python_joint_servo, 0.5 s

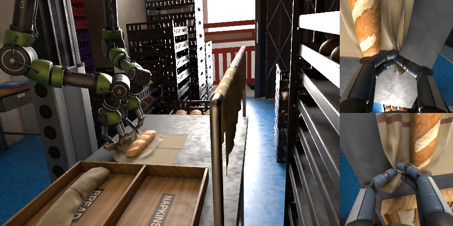R joints -26 -27 101 15 -105 26, 196 -141 48, 11 0 -99, 99 0 11, 0, tips 0 -6 143, 12 6 146, -12 6 146. L joints -46 -20 97 25 -101 45, 192 55 49, 10 0 -99, -99 0 -10, 0, tips 0 6 142, 12 -7 144, -12 -8 145. Torso joints 836. Base. Camera 717 -1063 470, -29 91 -29, 96 28 -8
right.servo_j([-0.459, -0.475, 1.769, 0.259, -1.828, 0.461])
right.gripper.move(0.000)
right.move_thumb(0.000, -0.006, 0.143)
right.move_index(0.012, 0.006, 0.146)
right.move_middle(-0.012, 0.006, 0.146)
left.servo_j([-0.800, -0.357, 1.699, 0.428, -1.762, 0.792])
left.gripper.move(0.000)
left.move_thumb(0.000, 0.006, 0.142)
left.move_index(0.012, -0.007, 0.144)
left.move_middle(-0.012, -0.008, 0.145)
torso.move(0.836)
base.move(0.000, 0.000, 0.000)

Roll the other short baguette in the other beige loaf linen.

right.servo_j([-0.434, -0.471, 1.820, 0.221, -1.823, 0.441])
right.move_thumb(0.000, 0.003, 0.139)
right.move_index(0.012, -0.002, 0.142)
right.move_middle(-0.012, -0.002, 0.142)
left.servo_j([-0.752, -0.343, 1.741, 0.365, -1.785, 0.761])
left.move_thumb(0.000, -0.001, 0.139)
left.move_index(0.012, -0.002, 0.142)
left.move_middle(-0.012, -0.002, 0.142)
